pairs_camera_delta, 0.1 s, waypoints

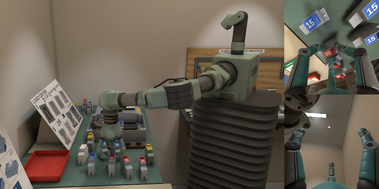R 437 -180 1524, -7 -91 -41, -51 -32 80, 142, tips 0 -82 147, 71 41 147, -71 41 147. L -125 251 1014, 0 96 28, -5 -28 96, 37, tips 0 26 147, 23 -13 147, -23 -13 147. Base. Camera 604, 1 -96 -29

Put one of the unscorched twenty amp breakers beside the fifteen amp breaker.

R: position x=+0 y=+0 z=+0 rotation rx=-0.3 ry=-0.2 rz=+0.0 thumb thumb_x=+0 thumb_y=+0 thumb_z=+0 index index_x=+0 index_y=+0 index_z=+0 middle middle_x=+0 middle_y=+0 middle_z=+0 | L: position x=+0 y=+4 z=+1 rotation rx=+0.0 ry=-0.8 rz=+0.0 grip=-27 thumb thumb_x=+0 thumb_y=-9 thumb_z=-2 index index_x=-10 index_y=+6 index_z=-3 middle middle_x=+9 middle_y=+6 middle_z=-3 | base forward=+0 left=+0 turn_left=+0.0
